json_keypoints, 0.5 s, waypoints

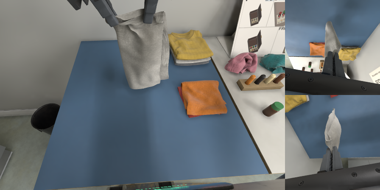R 437 -48 391, 22 12 -97, -98 2 -22, 3. L 435 33 389, 20 -36 -91, 98 -1 22, 3. Base. Head -5 55. Camera 112 -6 545, 57 -5 -82, -9 -100 0
{"right": {"points": [410.2, -62.4, 506.8, 448.1, -47.9, 393.2, 425.5, -47.5, 388.1]}, "left": {"points": [410.5, 76.2, 498.7, 445.9, 32.9, 392.0, 423.4, 33.2, 386.8]}, "base": [0.0, 0.0, 0.000], "head": [-0.088, 0.959]}

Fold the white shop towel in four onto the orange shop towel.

{"right": {"points": [403.5, -135.2, 523.1, 431.1, -123.8, 406.5, 411.3, -123.4, 403.5]}, "left": {"points": [394.3, 2.7, 511.6, 429.7, -42.4, 405.6, 407.5, -42.2, 400.5]}, "base": [-0.2, 0.0, 0.000]}
